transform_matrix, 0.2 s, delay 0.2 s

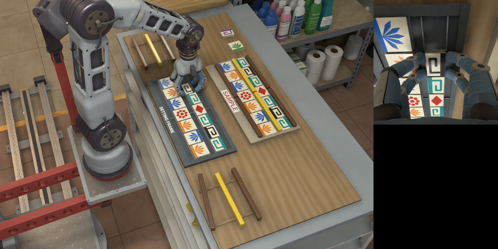R 655 95 34, 1 0 -100, 100 0 1, 35, tips 18 -26 146, 18 26 147, -18 26 147, -18 -26 147. Base. Camera 245 -946 1165, 23 60 -77, 93 -36 0
matrix: -0.002 1.000 0.005 0.655 1.000 0.002 0.000 0.095 0.000 0.005 -1.000 0.034; gripper: 0.035; thumb: 0.018 -0.026 0.146; index: 0.018 0.026 0.147; middle: -0.018 0.026 0.147; ring: -0.018 -0.026 0.147
base: 0.000 0.000 0.000

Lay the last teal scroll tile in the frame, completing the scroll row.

matrix: -0.002 1.000 0.005 0.655 1.000 0.002 0.000 0.095 0.000 0.005 -1.000 0.037; gripper: 0.040; thumb: 0.018 -0.028 0.146; index: 0.018 0.027 0.147; middle: -0.018 0.027 0.147; ring: -0.018 -0.027 0.147
